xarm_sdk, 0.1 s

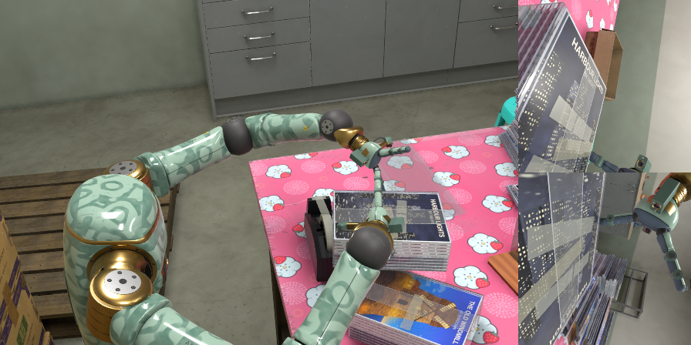R 533 -73 248, 45 85 -26, -10 34 94, 83, tips 0 -75 76, 0 73 80. L 588 6 248, 52 -78 -34, 14 -32 94, 83, tips 0 73 79, 0 -75 77. Camera 240 -869 873, 8 84 -54, 99 -14 -7
right.set_servo_cartesian([532.6, -73.1, 248.1, 105.6, 13.8, 156.1])
right.set_gripper_position(850)
right.move_thumb(0.0, -75.1, 76.4)
right.move_index(0.0, 72.6, 80.2)
left.set_servo_cartesian([588.2, 5.8, 248.2, 110.0, -3.2, 32.2])
left.set_gripper_position(850)
left.move_thumb(0.0, 72.9, 79.3)
left.move_index(0.0, -74.9, 77.4)

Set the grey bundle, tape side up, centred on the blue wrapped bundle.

right.set_servo_cartesian([540.5, -100.3, 241.2, 102.2, 13.3, 155.6])
right.move_thumb(0.0, -61.1, 89.4)
right.move_index(0.0, 73.2, 80.0)
left.set_servo_cartesian([595.1, -44.7, 241.3, 107.9, -0.9, 32.2])
left.move_thumb(0.0, 72.5, 79.4)
left.move_index(0.0, -57.9, 91.4)
